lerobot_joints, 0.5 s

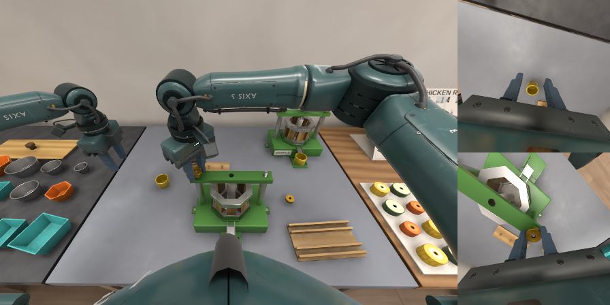R joints 100 1 -93 89 -80 87 -143, 388 84 203, 0 0 -100, -78 63 0, 27. L joints 103 61 -109 94 -85 82 -59, 477 353 151, 0 0 -100, 100 -1 0, 44. Torso joints 444. Base. Head 0 43. Camera 112 0 527, 73 0 -68, 0 -100 0
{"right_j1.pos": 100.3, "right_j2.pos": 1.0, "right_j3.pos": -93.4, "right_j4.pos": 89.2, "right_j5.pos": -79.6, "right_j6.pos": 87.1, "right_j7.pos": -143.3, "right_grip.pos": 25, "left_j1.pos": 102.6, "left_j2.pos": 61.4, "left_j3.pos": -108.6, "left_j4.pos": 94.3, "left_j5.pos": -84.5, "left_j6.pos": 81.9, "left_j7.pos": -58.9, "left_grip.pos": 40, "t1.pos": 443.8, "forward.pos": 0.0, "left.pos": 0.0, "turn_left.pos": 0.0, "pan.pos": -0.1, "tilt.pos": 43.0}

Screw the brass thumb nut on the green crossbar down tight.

{"right_j1.pos": 104.0, "right_j2.pos": 0.6, "right_j3.pos": -97.4, "right_j4.pos": 89.1, "right_j5.pos": -75.7, "right_j6.pos": 83.4, "right_j7.pos": -85.7, "right_grip.pos": 0, "left_j1.pos": 102.5, "left_j2.pos": 61.4, "left_j3.pos": -108.6, "left_j4.pos": 94.3, "left_j5.pos": -84.5, "left_j6.pos": 81.9, "left_j7.pos": -58.9, "left_grip.pos": 40, "t1.pos": 444.1, "forward.pos": 0.0, "left.pos": 0.0, "turn_left.pos": 0.0, "pan.pos": -0.1, "tilt.pos": 43.0}
